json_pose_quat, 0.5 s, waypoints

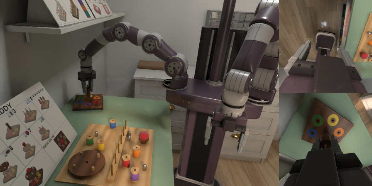R 70 -709 874, 0 0 -100, -94 35 0, 35. L 410 55 955, 0 0 -100, 0 -100 0, 94. Base. Camera 1037 -24 1377, -86 -31 -41, -36 93 4
{"right": {"position": [0.070, -0.709, 0.874], "rotation": [0.001, 0.570, -0.822, 0.002], "gripper": 0.035}, "left": {"position": [0.410, 0.055, 0.955], "rotation": [0.001, -1.000, 0.000, 0.001], "gripper": 0.094}, "base": [0.000, 0.000, 0.000]}

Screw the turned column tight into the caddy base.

{"right": {"position": [0.071, -0.708, 0.873], "rotation": [-0.001, 0.046, -0.999, 0.000], "gripper": 0.000}, "left": {"rotation": [0.000, -1.000, 0.000, 0.001]}}
